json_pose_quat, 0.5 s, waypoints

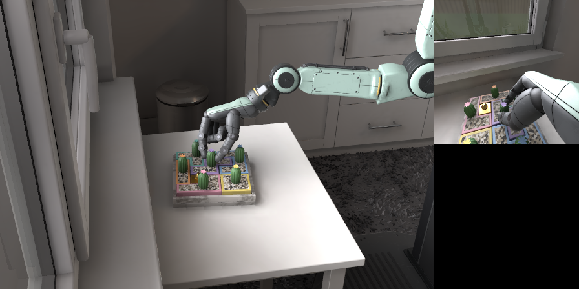R 615 -25 72, 36 49 -79, 81 -59 1, 8, tips 20 37 149, 21 73 150, 8 54 75, -14 52 68. Base. Camera 819 1171 851, -15 -84 -53, -98 18 0
{"arm": {"position": [0.615, -0.025, 0.072], "rotation": [0.142, -0.843, -0.431, -0.289], "gripper": 0.008, "thumb": [0.020, 0.037, 0.149], "index": [0.021, 0.073, 0.150], "middle": [0.008, 0.054, 0.075], "ring": [-0.014, 0.052, 0.068]}, "base": [0.000, 0.000, 0.000]}

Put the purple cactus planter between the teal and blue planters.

{"arm": {"position": [0.615, -0.025, 0.069], "rotation": [0.142, -0.843, -0.431, -0.288], "thumb": [0.020, 0.036, 0.149], "index": [0.021, 0.075, 0.150], "middle": [0.008, 0.054, 0.076], "ring": [-0.014, 0.051, 0.068]}}
